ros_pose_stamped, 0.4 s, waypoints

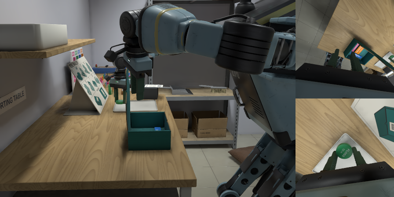R 603 -401 58, 1 1 -100, 83 -56 0, 47. L 497 236 248, 1 -24 -97, 37 -90 23, 36. Base. Camera 476 1060 439, -1 -97 -25, -100 1 -1
right_pose: {position: {x: 0.6031, y: -0.4007, z: 0.0575}, orientation: {x: -0.883, y: -0.469, z: -0.007, w: 0.004}}
right_gripper: {position: 0.0468}
left_pose: {position: {x: 0.4973, y: 0.2359, z: 0.2481}, orientation: {x: 0.975, y: 0.185, z: -0.017, w: 0.120}}
left_gripper: {position: 0.0355}
base: {forward: 0.0000, left: 0.0000, turn_left: 0.000}

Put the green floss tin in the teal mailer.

right_pose: {position: {x: 0.4919, y: -0.3377, z: 0.1040}, orientation: {x: -0.959, y: -0.282, z: -0.003, w: 0.004}}
right_gripper: {position: 0.0453}
left_pose: {position: {x: 0.4972, y: 0.2357, z: 0.2477}, orientation: {x: 0.975, y: 0.186, z: -0.017, w: 0.120}}
base: {forward: 0.0000, left: -0.0001, turn_left: 0.000}
